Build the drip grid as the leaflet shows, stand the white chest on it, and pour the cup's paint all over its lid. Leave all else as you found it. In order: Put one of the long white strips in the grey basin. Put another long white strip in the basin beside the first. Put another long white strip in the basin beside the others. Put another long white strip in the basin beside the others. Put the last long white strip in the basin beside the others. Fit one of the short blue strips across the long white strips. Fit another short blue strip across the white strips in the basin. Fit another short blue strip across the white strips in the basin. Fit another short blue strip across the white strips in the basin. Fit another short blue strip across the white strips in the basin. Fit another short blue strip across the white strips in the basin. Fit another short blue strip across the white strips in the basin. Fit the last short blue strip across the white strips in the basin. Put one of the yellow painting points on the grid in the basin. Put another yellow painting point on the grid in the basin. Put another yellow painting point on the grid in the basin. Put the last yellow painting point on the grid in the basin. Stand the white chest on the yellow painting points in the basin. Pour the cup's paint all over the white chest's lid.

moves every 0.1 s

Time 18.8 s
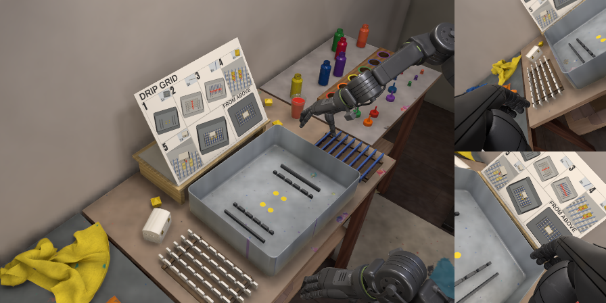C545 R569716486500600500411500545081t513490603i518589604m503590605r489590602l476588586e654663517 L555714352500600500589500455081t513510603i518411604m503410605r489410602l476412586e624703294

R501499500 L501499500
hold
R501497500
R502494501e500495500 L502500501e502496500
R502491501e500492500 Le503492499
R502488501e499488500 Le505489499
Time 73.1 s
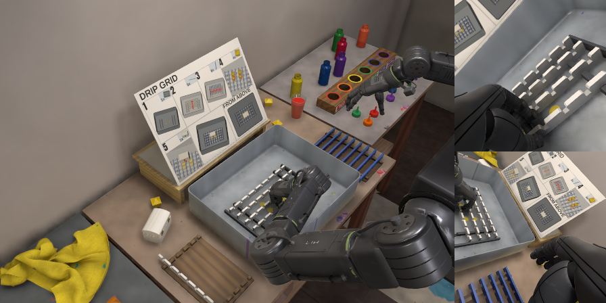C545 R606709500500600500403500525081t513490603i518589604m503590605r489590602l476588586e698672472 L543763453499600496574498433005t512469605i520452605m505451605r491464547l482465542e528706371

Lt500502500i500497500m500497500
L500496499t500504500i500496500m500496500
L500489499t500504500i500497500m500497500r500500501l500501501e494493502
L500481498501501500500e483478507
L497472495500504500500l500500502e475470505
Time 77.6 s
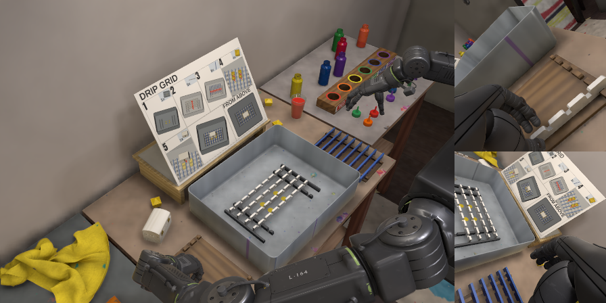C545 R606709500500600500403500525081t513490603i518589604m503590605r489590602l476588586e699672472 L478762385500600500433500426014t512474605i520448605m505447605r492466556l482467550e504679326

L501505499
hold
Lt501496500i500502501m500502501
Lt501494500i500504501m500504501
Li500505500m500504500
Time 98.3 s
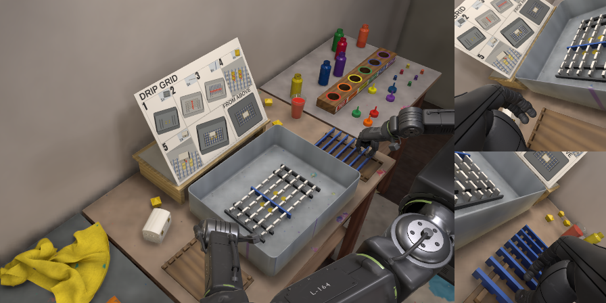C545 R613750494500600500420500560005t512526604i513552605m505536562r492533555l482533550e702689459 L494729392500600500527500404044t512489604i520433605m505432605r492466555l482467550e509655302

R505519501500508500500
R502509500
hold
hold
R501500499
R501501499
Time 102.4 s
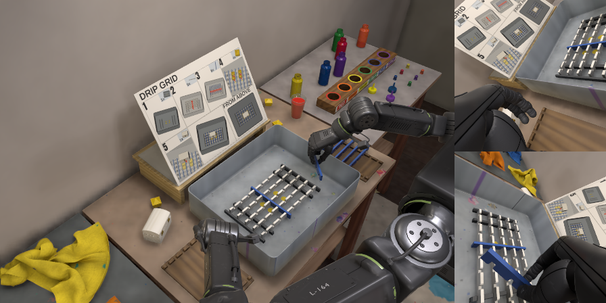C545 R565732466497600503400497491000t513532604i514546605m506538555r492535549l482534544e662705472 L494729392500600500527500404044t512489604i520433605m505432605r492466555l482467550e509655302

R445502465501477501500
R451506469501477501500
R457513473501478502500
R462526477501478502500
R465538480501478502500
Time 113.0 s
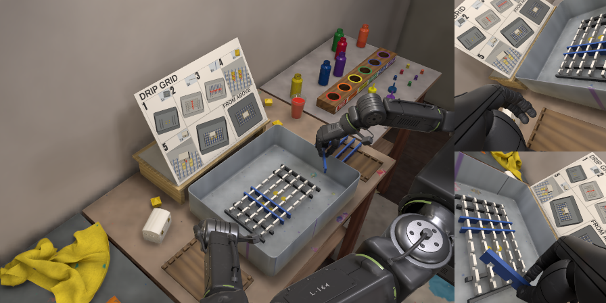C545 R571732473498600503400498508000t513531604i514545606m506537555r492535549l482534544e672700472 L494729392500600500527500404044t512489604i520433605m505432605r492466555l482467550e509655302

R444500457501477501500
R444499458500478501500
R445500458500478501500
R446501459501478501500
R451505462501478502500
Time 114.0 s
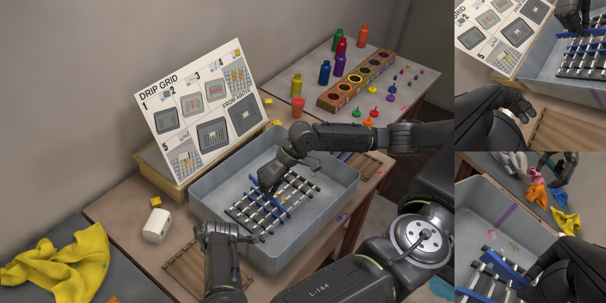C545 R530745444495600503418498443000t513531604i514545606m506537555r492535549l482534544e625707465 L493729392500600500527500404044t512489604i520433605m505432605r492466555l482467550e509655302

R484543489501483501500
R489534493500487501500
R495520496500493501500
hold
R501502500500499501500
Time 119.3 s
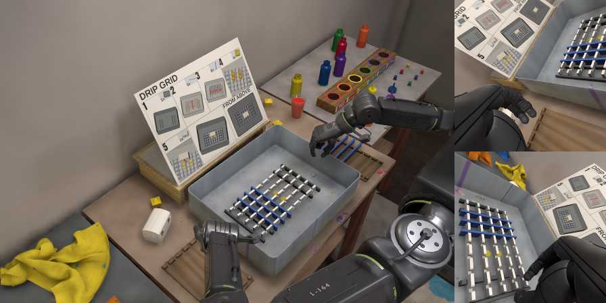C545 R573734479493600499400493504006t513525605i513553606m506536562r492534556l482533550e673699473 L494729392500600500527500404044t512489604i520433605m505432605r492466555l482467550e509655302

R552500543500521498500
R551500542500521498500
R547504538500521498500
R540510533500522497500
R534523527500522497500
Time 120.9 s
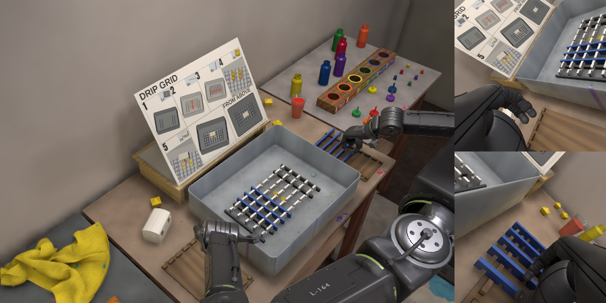C545 R604756504500600500426500567006t513525605i513553606m506536562r492534556l482533550e691697464 L494729392500600500527500404044t512489604i520433605m505432605r492466555l482467550e509655302

R499514500
R499519500
R500517499
R501512499
hold
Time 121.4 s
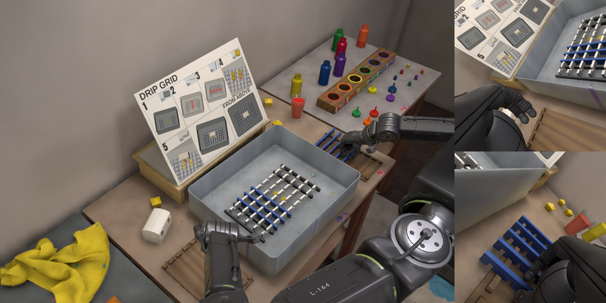C545 R604762504500600500426500567006t513525605i513553606m506536562r492534556l482533550e689700462 L494729392500600500527500404044t512489604i520433605m505432605r492466555l482467550e509655302

hold
Rt499503500i500496500
Rt500505500i501494500
Rt500505500
Rt500505500i501494500
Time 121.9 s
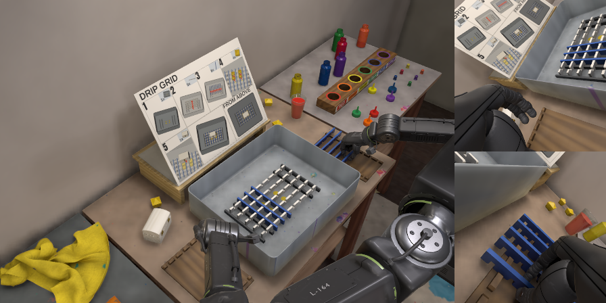C545 R604763504500600500426500567000t513529605i514548606m506536562r492534556l482533550e689700462 L494729392500600500527500404044t512489604i520433605m505432605r492466555l482467550e509655302

Rt500505500i501494500
hold
Rt501505498i501494498r500500499
Rt501508497i501493497m500500498r500500497l500500498
R501498499m500500497
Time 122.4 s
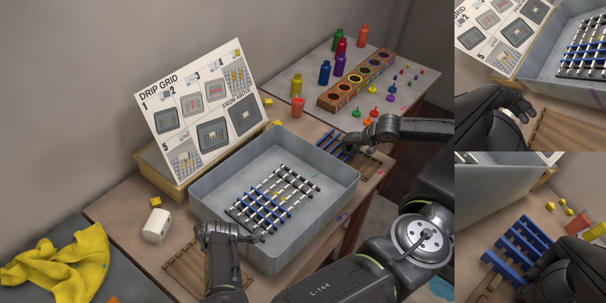C545 R604763504500600500426500567000t513530605i514545606m506536562r492534555l482533550e689700462 L494729392500600500527500404044t512489604i520433605m505432605r492466555l482467550e509655302

R501491499i500495498
R501480499i500496498m500500497r500500498l501500498
R501468500500499500500
R500458499500496501500
R500448499500493501500i501496498m500500498r500500498l500501498
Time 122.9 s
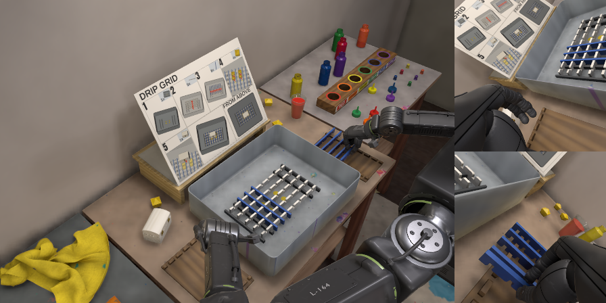C545 R604754504500600500425500566000t513530605i514544606m506536558r492533552l483533547e691695465 L494729392500600500527500404044t512489604i520433605m505432605r492466555l482467550e509655302

R498441498500490501500
R492443493501487500500
R484452487501484500500m500501498r500501499l500501499
R476468480501481500500
R470483475500479501500
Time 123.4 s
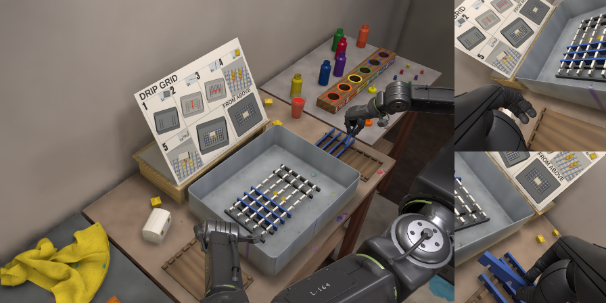C545 R600734502500600502415499552000t513530605i514544606m506537555r492534550l482534545e693684471 L494729392500600500527500404044t512489604i520433605m505432605r492466555l482467550e509655302

R465493472500477501500
R462498469501477501500i500496498r499501499
R460500468501477501500
R459500467501477501500
R459500467501477501500
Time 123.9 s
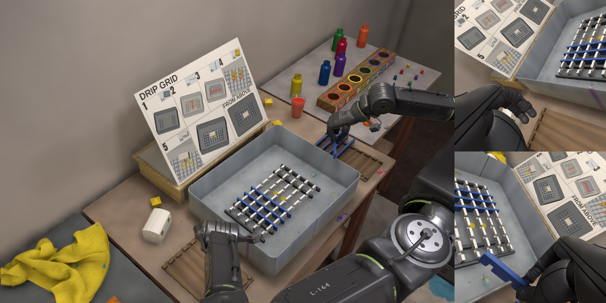C545 R583732488498600502402498518000t512530605i514544606m506537555r491535549l482535544e680693474 L494729392500600500527500404044t512489604i520433605m505432605r492466555l482467550e509655302

R459499467501477501500
R459499467501477502500
R459499467501476502500
R461501469501477501500
R463502470501477501500
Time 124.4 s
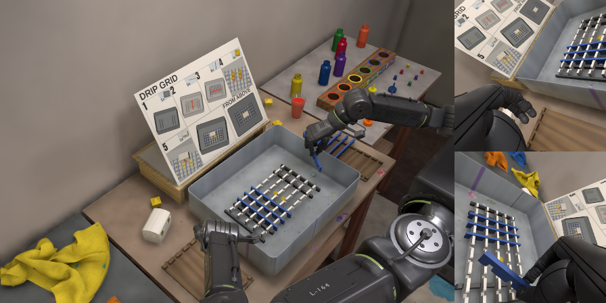C545 R564732475496600503401497483000t512530605i514544606m506537555r491535549l482535544e662701475 L494729392500600500527500404044t512489604i520433605m505432605r492466555l482467550e509655302

R466507472501477501500
R469513474500477502500
R471525476500477501500
R472536477501477501500
R475544480501478501500
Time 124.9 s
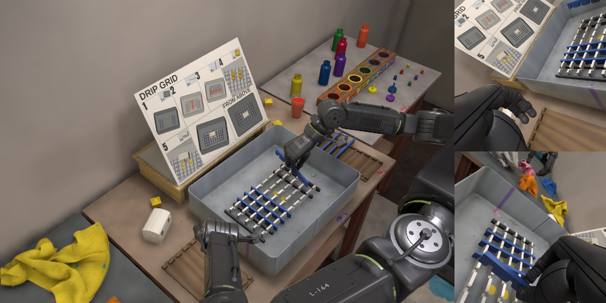C545 R550740464494600502413496451000t512530605i514544606m506537555r491535549l482535544e645705473 L494729392500600500527500404044t512489604i520433605m505432605r492466555l482467550e509655302

R480546483501479502500
R486540488501483501500
R490530491501487501500
R495517495501492501500
R499508497
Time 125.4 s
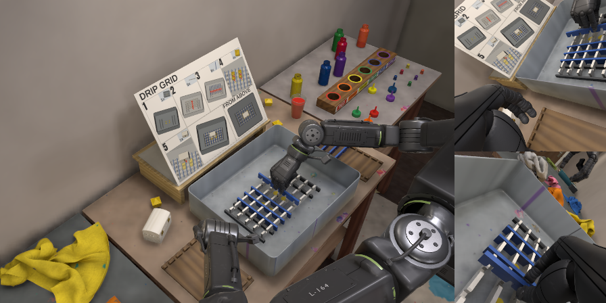C545 R543755459493600502427496432000t512530605i514544606m506537555r491535549l482535544e635708468 L493729392500600500527500404044t512489604i520433605m505432605r492466555l482467550e509655302

hold
Rt502509497i500497498
hold
hold
hold
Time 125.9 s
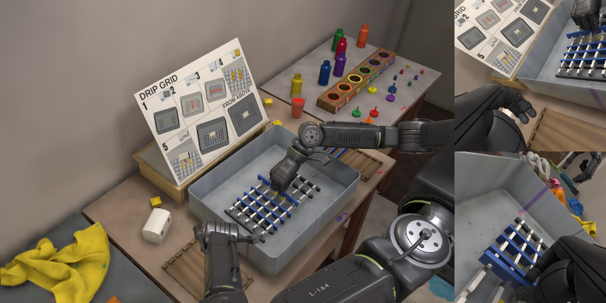C545 R543756458492600502428496431000t513530605i514544606m506537555r491535549l482535544e634708468 L493729392500600500527500404044t512489604i520433605m505432605r492466555l482467550e509655302

R501499501
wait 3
R502501500500500498500
R502504499500500497500
R501506499499500496500
R501507499499500497500
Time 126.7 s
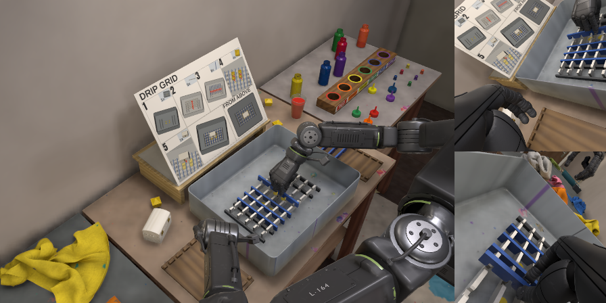C545 R543757458495600502428498431000t513530605i514544606m506537555r491535549l482535544e633708467 L494729392500600500527500404044t512489604i520433605m505432605r492466555l482467550e509655302

R501507500
R501508500
R501508500
R501508500
R502507500
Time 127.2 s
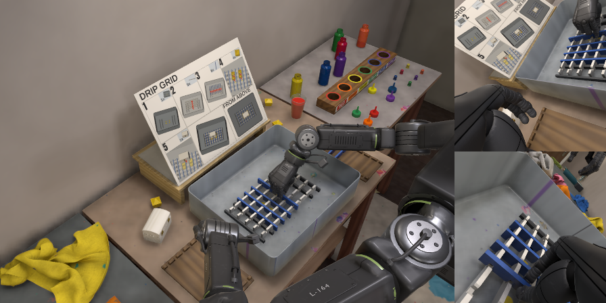C545 R543760458497600501428498431000t513530605i514544606m506537555r491535549l482535544e632709466 L494729392500600500527500404044t512489604i520433605m505432605r492466555l482467550e509655302

hold
hold
hold
hold
R501502500499500499500t503516494i502491496
R500504501497500498500t503523490i503483491
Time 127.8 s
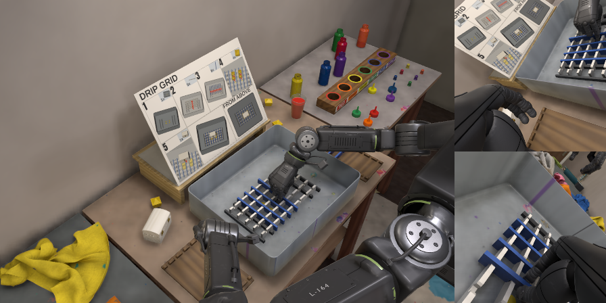C545 R543762458497600501428498431000t513530605i514544606m506537555r491535549l482535544e632709466 L494729392500600500527500404044t512489604i520433605m505432605r492466555l482467550e509655302

R500506501496500498500t504526488i504480489m500500499r500501499l500500499
R500507501496499498500t504527488i504478489
R500506500497499499500
Ri504477489m500501499r500501499
hold
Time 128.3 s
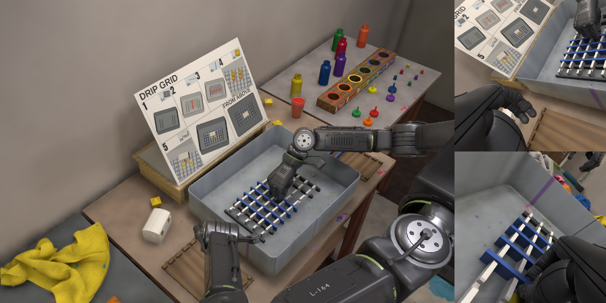C545 R543764459500600496429497430000t513533604i514545606m506537554r491536548l482535543e629709465 L494729392500600500527500404044t512489604i520433605m505432605r492466555l482467550e509655302

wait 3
Rt501513495i502487495
R501501500t500501500i499500500
R501500500t500499500i500501500
Rt500499500i500502500
R500499500t500498500i500502500
R501496500t500498500i500503500
R501488500t500494499i499507499m500498503r500498502l500500501
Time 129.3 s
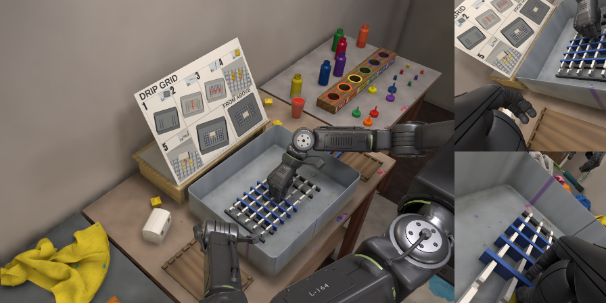C545 R543764459500600496429497430001t513529605i513548606m506538553r491536547l482535543e629709465 L493729392500600500527500404044t512489604i520433605m505432605r492466555l482467550e509655302

R502480500500501500500i499505499m500500504r500499503l501498503
R505470503500504500500t500497500m500499506r500498505l501499504
R508463506500507500500t500500501m500500503l500499503
R515454513500513500500
R521449518500518500500t500501500m499500502r500500502l500500501
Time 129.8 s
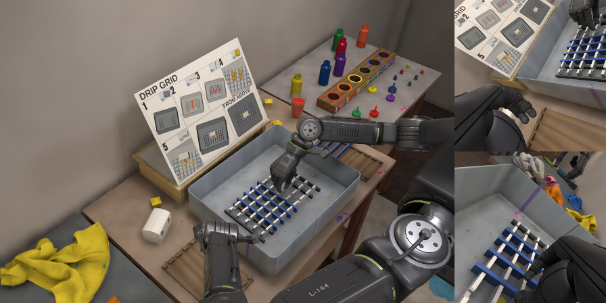C545 R545751460499600496424497436007t513525605i513553605m506537559r491534552l482533547e634706470 L493729392500600500527500404044t512489604i520433605m505432605r492466555l482467550e509655302

R528450525500522500500l500500501
R533458528500523499500r500500502l501500501
R534471529500523499500m500500502l500500501
R533483529500523499500l500500501
R534492530500523499500r500500501l500500501
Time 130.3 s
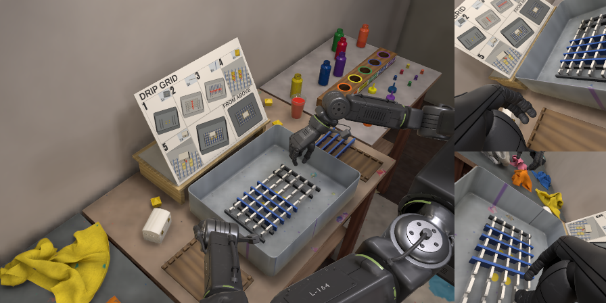C545 R557735472499600497407498464006t513526604i513553605m505537561r492534555l482533549e652701476 L494729392500600500527500404044t512489604i520433605m505432605r492466555l482467550e509655302

R537497533500523499500m500500501
R540499535500523499500l501500501
R541499536501524500500
R541499536501524500500
R541500536501523499500
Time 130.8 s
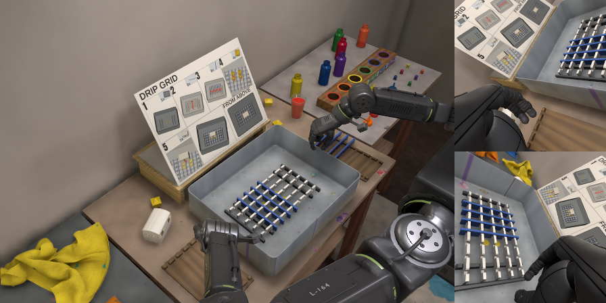C545 R572734485499600498400499495006t513526604i513553605m505537562r492534555l482533550e670696476 L494729392500600500527500404044t512489604i520433605m505432605r492466555l482467550e509655302

R541500536500523499500
R539501535500523499500
R535503531501524499500
R530508527501524499500
R528520524501524499500
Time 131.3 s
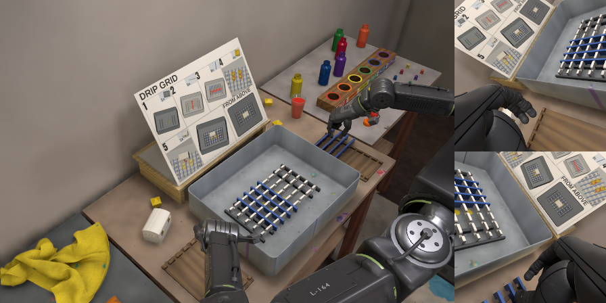C545 R590735501499600499406500533006t513526604i513553605m505537562r492534555l482533550e684689474 L494729392500600500527500404044t512489604i520433605m505432605r492466555l482467550e509655302

R526533522501523499500
R522543518501522499500
R516546513501521499500
R511540508501518500500
R507531504501514500500
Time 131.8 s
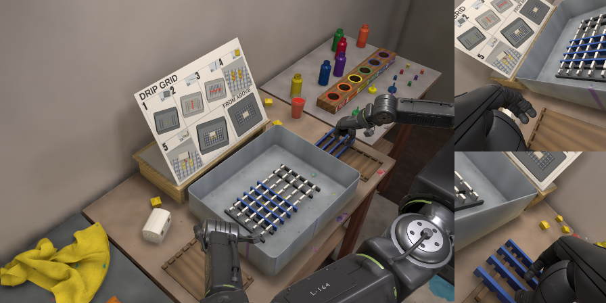C545 R598751509500600499421500562006t513526604i513553605m505537562r492534555l482533550e686695469 L494729392500600500527500404044t512489604i520433605m505432605r492466555l482467550e509655302

R504518502501508500500
hold
R501502500
hold
hold
hold
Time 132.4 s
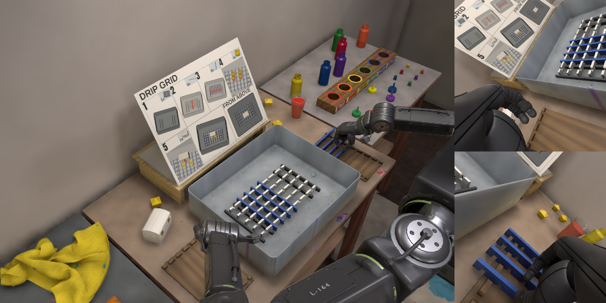C545 R599756509500600500426500567006t513526604i513553605m505537562r492534555l482533550e686698467 L494729392500600500527500404044t512489604i520433605m505432605r492466555l482467550e509655302

hold
hold
R500499499
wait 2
R500507499
R500514499
R500519499
R500518499
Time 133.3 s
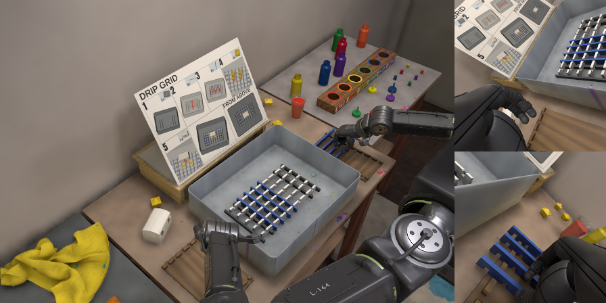C545 R599760509500600500426500567006t513526604i513553605m505537562r492534555l482533550e684700466 L494729392500600500527500404044t512489604i520433605m505432605r492466555l482467550e509655302

R500512499
hold
R501501500
Rt500503500i500498500
Rt500505500i501496500
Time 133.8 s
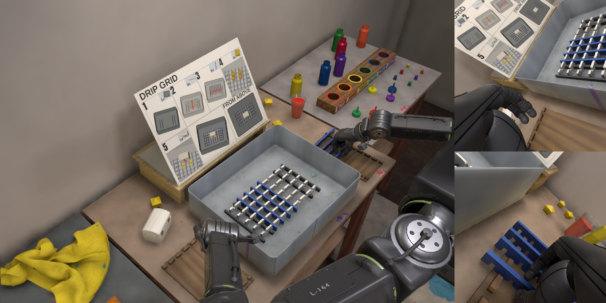C545 R598763509500600500426500567006t513526604i513553605m505537562r492534555l482533550e683702465 L494729392500600500527500404044t512489604i520433605m505432605r492466555l482467550e509655302

Ri501495500
Rt500505500i501495500
Rt500505500i500495500
Ri500495500
Rt500502499i500498499
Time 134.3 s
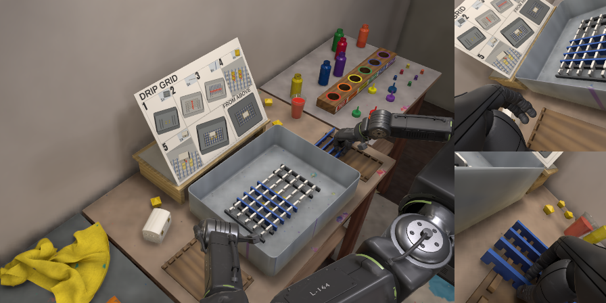C545 R598763509500600500426500567000t513531605i513548606m505537562r492534555l482533550e683702465 L494729392500600500527500404044t512489604i520433605m505432605r492466555l482467550e509655302

Rt500506498i501494498m500500499r500500499l500500499
R501498499t500507497i501494497m500500497r500500497l500500498
R501491499t500508498i501493498
R501480499t501508498m500500497l501500498
R501468500500498500500m500500497r500500498l501500498
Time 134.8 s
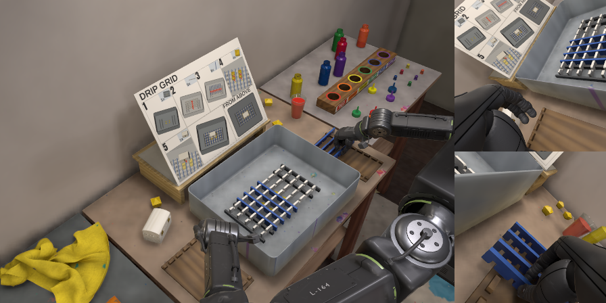C545 R599761509500600500426500567000t512532605i513547606m505537559r492534553l482533548e684701465 L494729392500600500527500404044t512489604i520433605m505432605r492466555l482467550e509655302

R500458500500496500500r500500498
R500447500500493500500
R499441498500490500500m500500498r500500498l500500498
R493443492501487500500
R486453485501484500500
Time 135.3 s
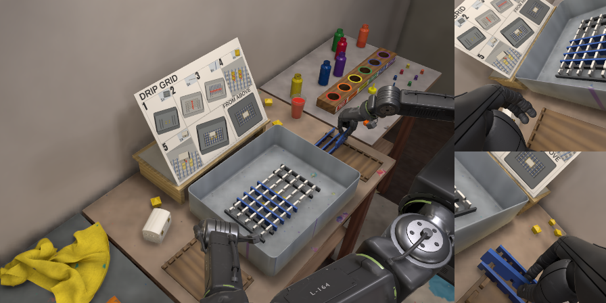C545 R598739509500600501419499559000t513532605i513547606m505537556r492534550l482533545e688689472 L494729392500600500527500404044t512489604i520433605m505432605r492466555l482467550e509655302

R480469479501481501500
R476483476500479501500
R472493473500477501500
R468497471501477501500
R466499469501477501500
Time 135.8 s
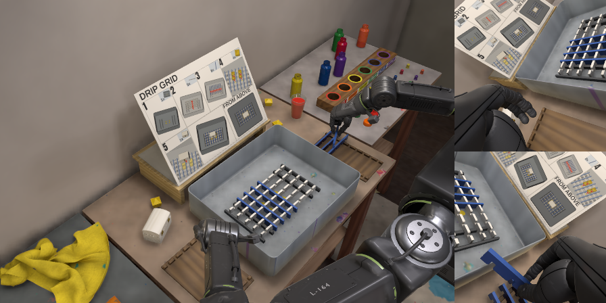C545 R587731499499600502405498531000t513532605i513547606m505537556r492534550l482533545e682690475 L494729392500600500527500404044t512489604i520433605m505432605r492466555l482467550e509655302

R466500468501477501500
R466500467501477501500
R466500467501477501500
R466499467501477501500
R467500468501476501500
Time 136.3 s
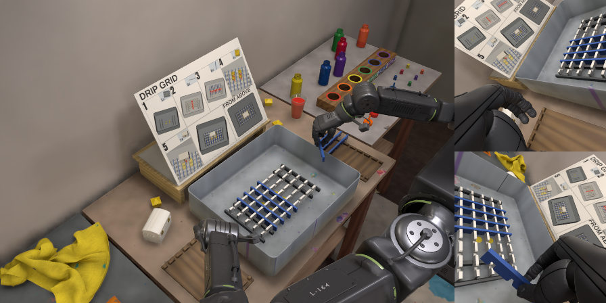C545 R572731485497600503400497498000t513532605i513547606m505537556r492534550l482533545e669697476 L494729392500600500527500404044t512489604i520433605m505432605r492466555l482467550e509655302

R468501469500476501500
R470503471501477501500
R472507473501477501500
R475513475501477501500
R476525476501477501500
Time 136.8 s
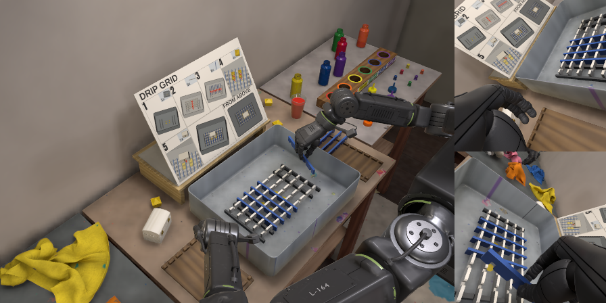C545 R558734473496600503407497463000t513532605i513547606m505537556r492534550l482533545e654701476 L494729392500600500527500404044t512489604i520433605m505432605r492466555l482467550e509655302

R477536478501477501500
R480544481501478501500
R485546485501479501500
R489539489501483501500
R493530492501487501500
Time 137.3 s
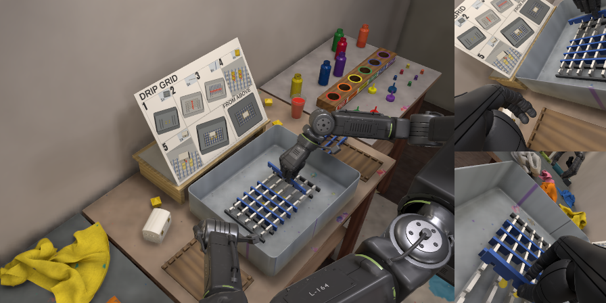C545 R549751465494600502424497436000t513532605i513547606m505537556r492534550l482533545e642706471 L493729392500600500527500404044t512489604i520433605m505432605r492466555l482467550e509655302

R496517495
hold
R501501499500499500500
hold
hold
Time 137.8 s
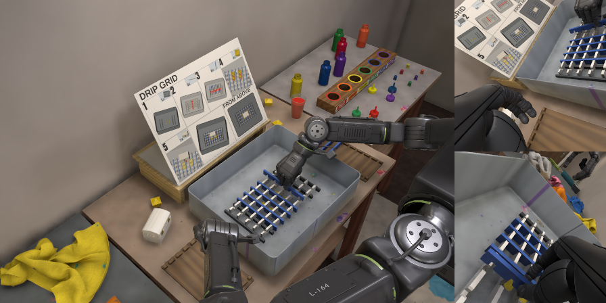C545 R548756464493600502428497431000t513532605i513547606m505537556r492534550l482533545e639707470 L494729392500600500527500404044t512489604i520433605m505432605r492466555l482467550e509655302

R502501500499500501500
R503503501497500502500
R503506501496500503500
R503506500496500502500
R503508500
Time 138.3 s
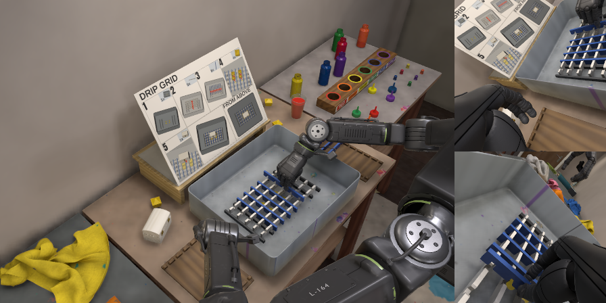C545 R549758464491600499428493431000t513532605i513547606m505537556r492534550l482533545e640708469 L494729392500600500527500404044t512489604i520433605m505432605r492466555l482467550e509655302

R502509500
R502510500
R501509500
hold
R501503500
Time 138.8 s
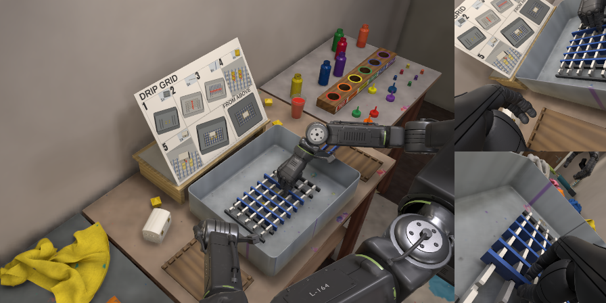C545 R549761464491600498428492431000t513533605i513547606m505537556r492534550l482533545e639709468 L494729392500600500527500404044t512489604i520433605m505432605r492466555l482467550e509655302

hold
hold
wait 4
R502500500
hold
hold
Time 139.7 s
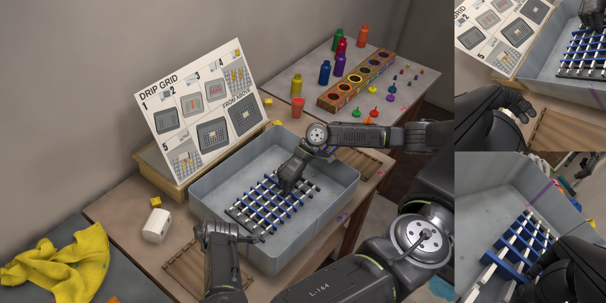C545 R549762464491600498428492431000t513533605i513547606m505537556r492534550l482533545e639709468 L494729392500600500527500404044t512489604i520433605m505432605r492466555l482467550e509655302

hold
R500502500498500499500t501512495i502487494r500501499l500501500
R499504500497500498500t502520491i504479490m500500499
R499506500495500497500t503523489i505477488l500501499
R499506500495500497500m500501498r500501499
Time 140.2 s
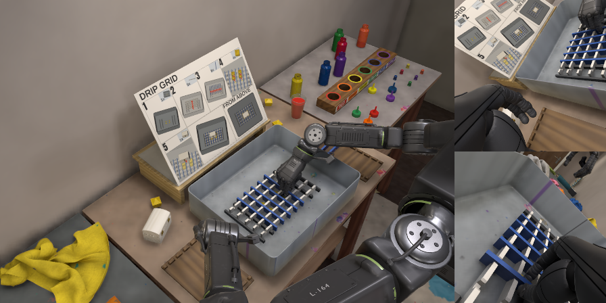C545 R549763464492600495428491431000t513533604i514546605m505537555r492535549l482534545e637709467 L494729392500600500527500404044t512489604i520433605m505432605r492466555l482467550e509655302

R499504500r500501498
Rm500501498l500501499
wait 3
Rt501512495i502488495
R501501500t499500500i500500501
Rt500499500i500501500
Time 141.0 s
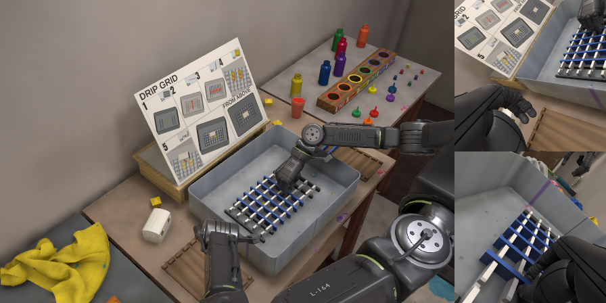C545 R548764464495600492428490431000t513532604i514546605m505538553r492536547l482535543e636709467 L494729392500600500527500404044t512489604i520433605m505432605r492466555l482467550e509655302

R501500500t500499500i500502500
Rt500498500i500502499
R501496500t500498500i499503500
R501489500500500500500t500495500i499505500m500499504r500500502l500498502
R501480500t500496500m500500504r500499503l500499502
